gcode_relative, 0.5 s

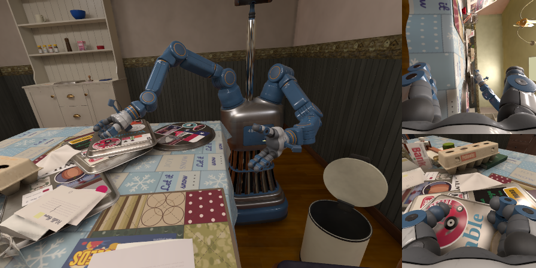R 500 -728 849, 53 -76 -37, -83 -55 -7, 60, tips 0 -42 111, 15 40 113, -13 42 113. L 648 -185 804, 35 -94 0, 0 0 100, 115, tips 0 72 116, 15 -71 118, -15 -71 118. Camera 1192 -394 1092, -92 5 -38, 8 99 -6

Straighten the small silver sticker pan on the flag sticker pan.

T1 G91 G1 X-0.9 Y5.6 Z0.5 A0.0 B0.0 C0.0 S59.8
T1 M100 (middle) -2.2 -1.5 0.0
